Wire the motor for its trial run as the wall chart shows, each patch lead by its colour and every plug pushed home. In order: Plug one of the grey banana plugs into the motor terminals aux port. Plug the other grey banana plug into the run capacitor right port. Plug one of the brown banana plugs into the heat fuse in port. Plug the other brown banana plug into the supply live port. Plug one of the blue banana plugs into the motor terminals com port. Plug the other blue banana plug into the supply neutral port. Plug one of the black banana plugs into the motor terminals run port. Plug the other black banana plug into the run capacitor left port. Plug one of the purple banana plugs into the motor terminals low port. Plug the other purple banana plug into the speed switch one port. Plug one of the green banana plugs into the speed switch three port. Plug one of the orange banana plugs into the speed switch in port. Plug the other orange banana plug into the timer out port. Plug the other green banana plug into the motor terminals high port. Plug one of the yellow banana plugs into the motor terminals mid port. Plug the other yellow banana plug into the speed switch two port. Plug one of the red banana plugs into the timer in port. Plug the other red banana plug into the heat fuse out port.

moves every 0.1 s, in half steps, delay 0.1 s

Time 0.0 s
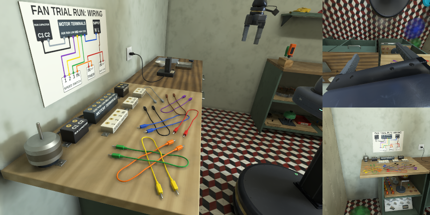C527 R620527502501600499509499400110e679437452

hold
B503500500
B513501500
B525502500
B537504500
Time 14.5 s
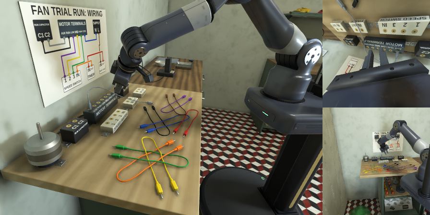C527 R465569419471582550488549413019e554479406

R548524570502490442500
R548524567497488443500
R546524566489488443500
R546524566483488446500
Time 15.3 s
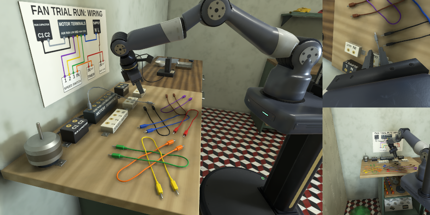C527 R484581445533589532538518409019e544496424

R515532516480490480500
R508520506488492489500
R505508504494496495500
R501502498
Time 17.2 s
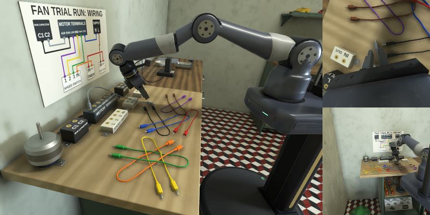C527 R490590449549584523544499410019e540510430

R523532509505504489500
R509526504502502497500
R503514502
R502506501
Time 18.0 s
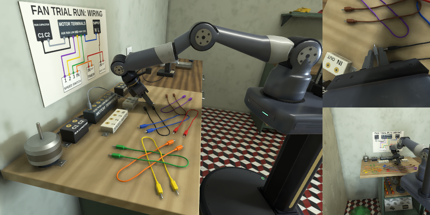C527 R494597451554581524542499409019e540517431

hold
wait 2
R503500500500500500497
R503502500
R503506500
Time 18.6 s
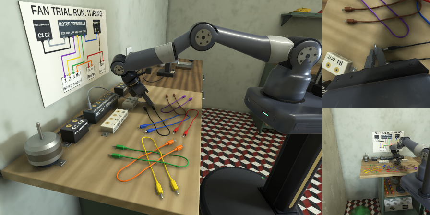C527 R494597451554580524542499409010e540517431

R503508500
R503510500
R503510500499500502495
hold
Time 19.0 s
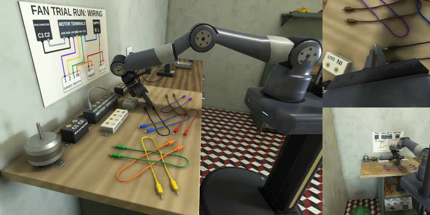C527 R494597451555580524542499409010e539518431

hold
hold
R501482498504502505500
R499454492511502513500
R486432468520500527500
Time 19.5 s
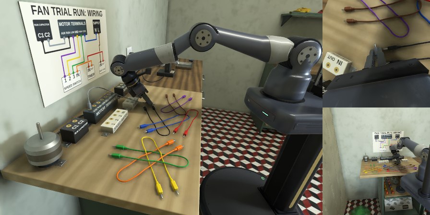C527 R494597451554581525541500409010e540516431

R472430440528500540500
R459446416529498548500
R453466404526494553500
R452476399516494556500
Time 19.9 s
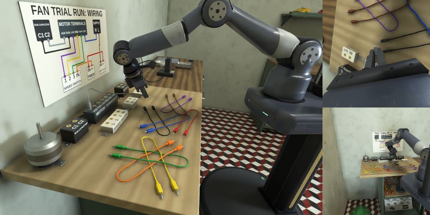C527 R488583439531586541538528412010e544494419

R452476396509494559500
R451476398499494559500
R449478397492494559500
R450476395486496557500
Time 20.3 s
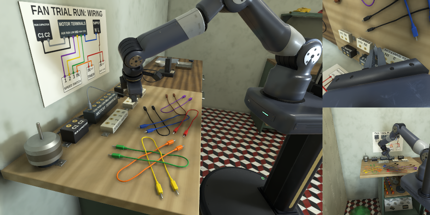C527 R477579417492586550524550417010e551484405

R450478395479496554500
R448478398471496551500
R444478403466496550500
R429484424462500546500
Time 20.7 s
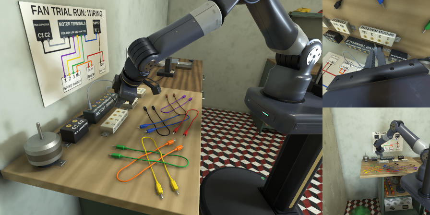C527 R465574394456582537506544410010e557479397

R412494451458504544500
R399504486456508540500
R399510511457508536500
R413514521470506528500
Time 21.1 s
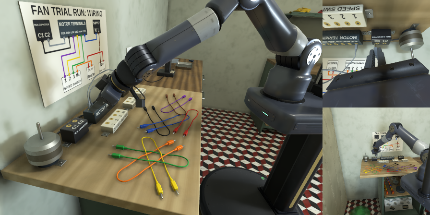C527 R446573382431570517493517402010e553485396

R439518520484504518500
R466516513494504508500
R487510511
R498504506
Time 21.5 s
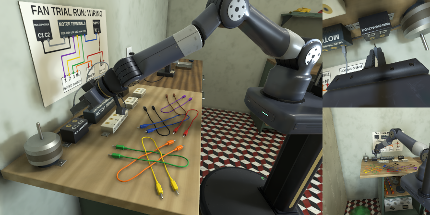C527 R432577385422562509489500401010e547496400

hold
hold
hold
hold
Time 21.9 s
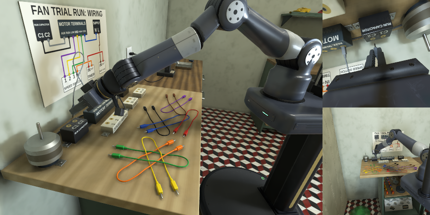C527 R432578385422562510488501401010e547497400

hold
R502500504
hold
R502498504
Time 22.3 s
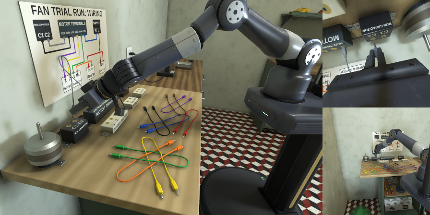C527 R432578386422562510488501401010e547497400

hold
hold
R500500503499500494500
R499502502498500489500
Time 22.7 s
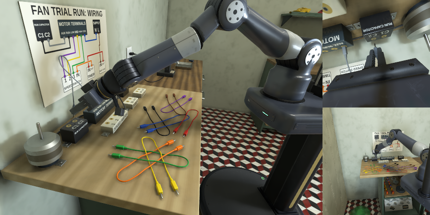C527 R432578386422562510488501401010e547497400

R499502502497500483500
R502500501497500480500
R502500501498500479500
R500502500498500479500
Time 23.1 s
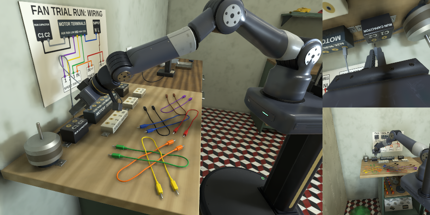C527 R432579386431572508488500401010e546499401

R500504500
R502504501
R503508502500500500500
R500510503
